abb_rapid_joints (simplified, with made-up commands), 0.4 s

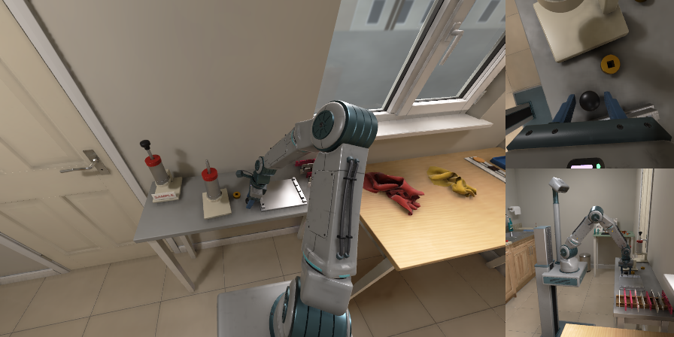R joints 26 36 33 117 -3 28 -76, 517 72 25, 5 30 -95, 98 -19 0, 54. Torso joints 525. Base. Camera 6 137 684, 74 -12 -67, -16 -99 0
MoveAbsJ [25.8,36.3,32.7,117.1,-2.7,27.7,-75.6], v10, fine, tool0;
g_MoveTo 53.9;
Set_torso [525.3];
Set_base [0.0,0.0,0.0];

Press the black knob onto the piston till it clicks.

g_MoveTo 24.2;
